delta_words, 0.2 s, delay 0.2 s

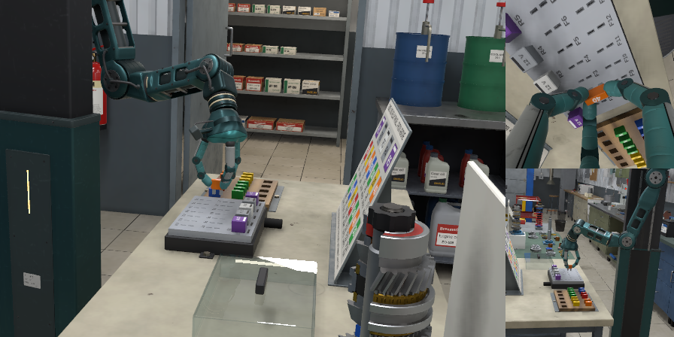R -49 370 1334, 0 100 0, -38 0 92, 17, tips 0 -11 152, 25 14 151, -10 6 153. Base. Camera 480, 1 25 97, 100 -5 0

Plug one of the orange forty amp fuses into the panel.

R down 1 near 93 tipaway 0 close 15t499524486i474485486m529481476 B500500500
